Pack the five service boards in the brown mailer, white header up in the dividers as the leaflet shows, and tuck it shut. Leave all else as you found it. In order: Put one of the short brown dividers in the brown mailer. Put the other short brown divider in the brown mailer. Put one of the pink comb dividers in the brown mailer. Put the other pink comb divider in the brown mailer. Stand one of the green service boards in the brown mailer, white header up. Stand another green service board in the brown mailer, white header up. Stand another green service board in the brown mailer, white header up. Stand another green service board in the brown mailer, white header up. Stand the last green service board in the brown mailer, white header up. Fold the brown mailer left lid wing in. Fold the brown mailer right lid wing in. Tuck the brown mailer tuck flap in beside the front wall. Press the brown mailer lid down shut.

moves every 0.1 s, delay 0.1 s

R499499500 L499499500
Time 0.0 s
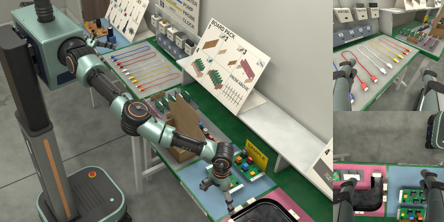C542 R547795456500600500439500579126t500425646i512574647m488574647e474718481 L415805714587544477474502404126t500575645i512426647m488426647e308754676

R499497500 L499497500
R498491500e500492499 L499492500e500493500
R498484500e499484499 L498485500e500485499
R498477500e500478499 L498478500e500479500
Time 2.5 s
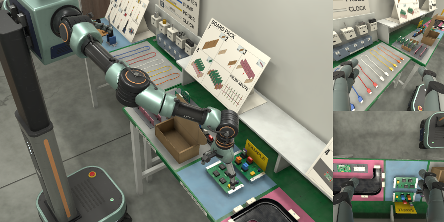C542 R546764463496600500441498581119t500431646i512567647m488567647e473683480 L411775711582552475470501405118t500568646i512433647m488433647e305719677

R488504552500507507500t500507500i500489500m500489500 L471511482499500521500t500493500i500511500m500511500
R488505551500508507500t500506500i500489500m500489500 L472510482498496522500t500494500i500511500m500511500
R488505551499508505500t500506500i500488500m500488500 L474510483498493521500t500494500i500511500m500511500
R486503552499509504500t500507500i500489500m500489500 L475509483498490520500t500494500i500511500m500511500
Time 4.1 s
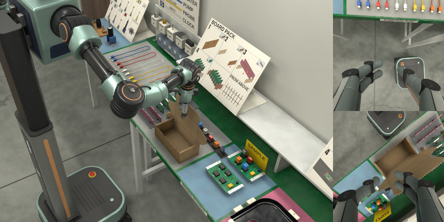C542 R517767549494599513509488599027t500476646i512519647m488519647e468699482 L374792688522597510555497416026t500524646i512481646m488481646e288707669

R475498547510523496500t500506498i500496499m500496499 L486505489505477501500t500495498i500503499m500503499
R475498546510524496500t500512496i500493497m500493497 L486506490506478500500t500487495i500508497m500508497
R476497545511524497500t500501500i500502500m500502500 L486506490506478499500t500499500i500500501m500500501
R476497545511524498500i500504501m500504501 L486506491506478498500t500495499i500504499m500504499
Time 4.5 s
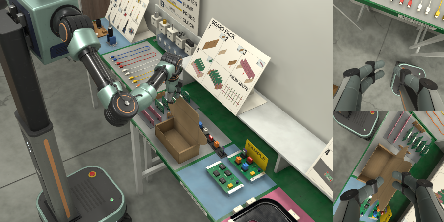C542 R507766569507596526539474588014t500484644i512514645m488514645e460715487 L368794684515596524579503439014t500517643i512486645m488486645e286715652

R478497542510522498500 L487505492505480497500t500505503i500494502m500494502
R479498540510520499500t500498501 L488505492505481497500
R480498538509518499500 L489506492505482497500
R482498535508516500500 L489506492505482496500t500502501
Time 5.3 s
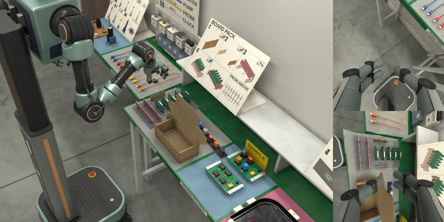C542 R492764600527587540575454548020t500481645i512518646m488518646e423748529 L358799678505591542599500489020t500519645i512482646m488482646e289719621

hold
hold
hold
B501497495
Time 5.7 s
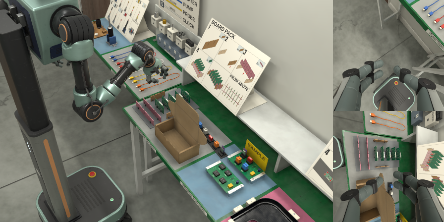C542 R492765601527587541575454548020t500481645i512518646m488518646e422748529 L358799678504591542599501489020t500519645i512482646m488482646e289719620

B502492486
B503487475
R503501497500500500500 B505481464
B506476455
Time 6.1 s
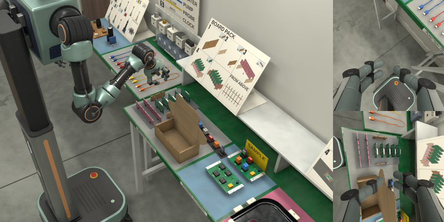C542 R494764595529587539577454545020t500481645i512518646m488518646e422748526 L364799677506591542599500485020t500519645i512482646m488482646e293719622

B507471447
B507467439
B507464433
R499499499 B508461428
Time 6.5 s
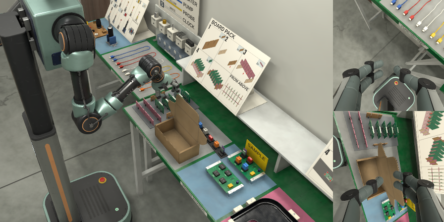C542 R506765567535587534583454533020t500481645i512518646m488518646e423748510 L390799669512591541595500470020t500519645i512482646m488482646e310719625

B508459424
B509457420
B509456419
B509456419
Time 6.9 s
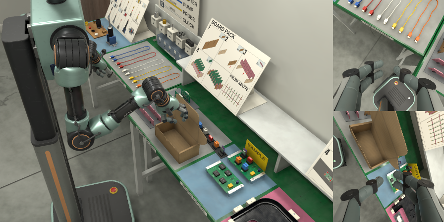C542 R513765525542587525588454513020t500481645i512518646m488518646e420748489 L423799651521591537586501449020t500519645i512482646m488482646e336719626

B508457420
B508458422
B508460426
L498499500 B508463431
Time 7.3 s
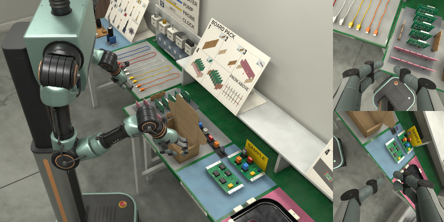C542 R511765480546587515589454492020t500481645i512518646m488518646e412748467 L453799623529591531572501431020t500519645i512482646m488482646e362719620

B507468439
B506473449
B505477456
B504481465
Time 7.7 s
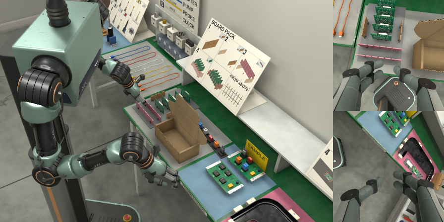C542 R502765446548587507586454476020t500481645i512518646m488518646e402748451 L471799597534590525558501418020t500519645i512482646m488482646e381719611

B503487476
B502492486
hold
hold
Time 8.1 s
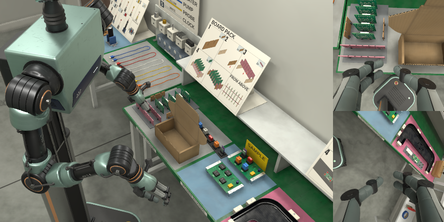C542 R495765432549587503583454469020t500481645i512518646m488518646e396748445 L476799585536590522551501414020t500519645i512482646m488482646e388719606

hold
hold
hold
hold
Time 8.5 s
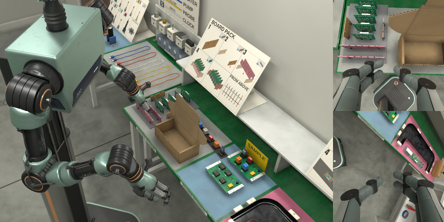C542 R495765433549587502583454469020t500481645i512518646m488518646e396748446 L477799586536591522551500414020t500519645i512482646m488482646e388719606

L502503514504509503500t500498500i500501500m500501500
L504508530507519506500t500494498i500505499m500505499
L506512542508522508500t500497500i500503500m500503500
L507514545506520508500t500494498i500504499m500504499
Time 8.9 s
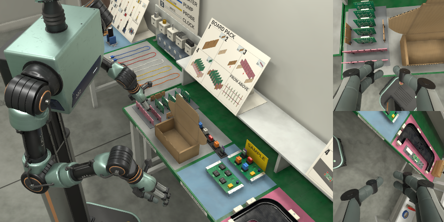C542 R495765432549587502583454469020t500481645i512518646m488518646e396748446 L477800591536591522539507408017t500517645i512483646m488483646e395715617

L508513546505516508500t500486494i500510496m500510496
L507512545504511507500t500498500i500502500m500502500
L506512544501505505500t500494498i500506498m500506498
L506512544499500504500t500508504i500496503m500496503
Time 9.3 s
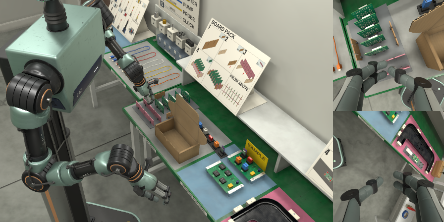C542 R496765433549587502583454469020t500481645i512518646m488518646e396748446 L481807611530593521515517403000t500507641i512490644m488490644e415701636

L506512545498493503500t500507503i500496502m500496502
L506513546496487502500
L506513544495482500500
L506512542495479498500
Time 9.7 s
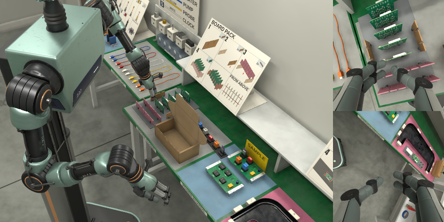C542 R495765433549587502583454469020t500481645i512518646m488518646e396748446 L484813631524595520522515404010t500514645i512487646m488487646e428693642

L505515535495479498500
L503517527496481498500
L501511513498489498500
hold
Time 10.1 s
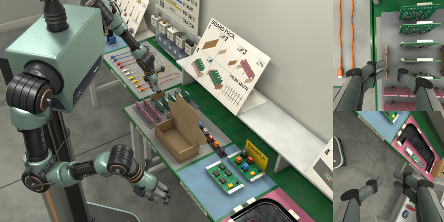C542 R495765433549587502583454469020t500481645i512518646m488518646e396748446 L486819646520596519550507414012t500515645i512486646m488486646e428699640

hold
hold
hold
hold
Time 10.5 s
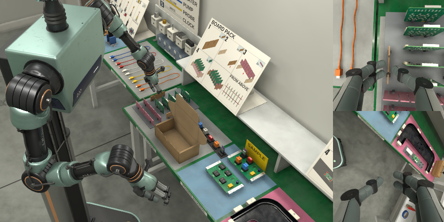C542 R495765433549587502583454469020t500481645i512518646m488518646e397748446 L486820647520596520553506415012t500515645i512486646m488486646e427700639

L498498499
hold
L499498499
hold
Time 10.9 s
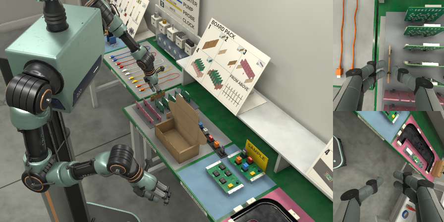C542 R495765433549587502583454469020t500481645i512518646m488518646e397748446 L486820647520596520553506415012t500515645i512486646m488486646e427700640

hold
L500504500
L500510500500499501500
L499514500
L499514499
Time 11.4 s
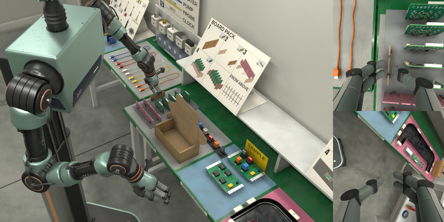C542 R495765433549587502583454469020t500481645i512518646m488518646e397748446 L486823647520596520553506416012t500515645i512486646m488486646e426703638

L499510499
L499505499
hold
hold
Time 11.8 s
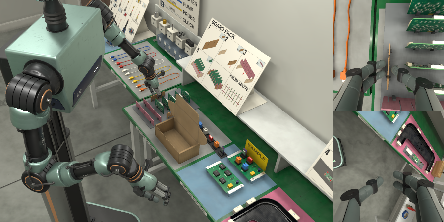C542 R495765433549587502583454469020t500481645i512518646m488518646e397748446 L486827647519596520553507416012t500515645i512486646m488486646e424710634

hold
Lt500495500i500505500m500505500
hold
Lt500495500i500505500m500505500
Lt500495500i500505500m500505500
Lt500495500i500505500m500505500
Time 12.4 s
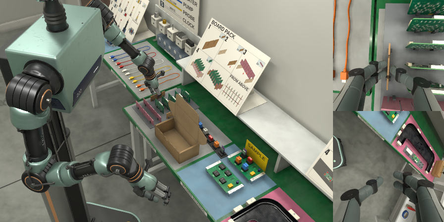C542 R495765433549587502583454469020t500481645i512518646m488518646e397748446 L486827647519596520553507416003t500510646i512490647m488490647e424710634

Lt500498499i500502499m500502499
Lt500494496i500505497m500505497
Lt500489494i500508496m500508496
L500495500t500488494i500509496m500509496
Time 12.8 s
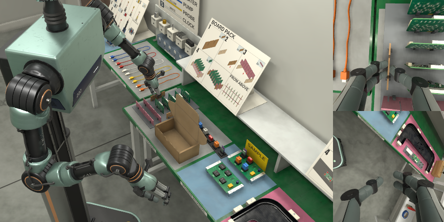C542 R495765433549587502583454469020t500481645i512518646m488518646e397748446 L486827647519596520553507416000t500509646i512492647m488492647e424710634

L500487500t500488494
L495479498501503500500
L485475495501507500500i500509496
L483475483500511500500
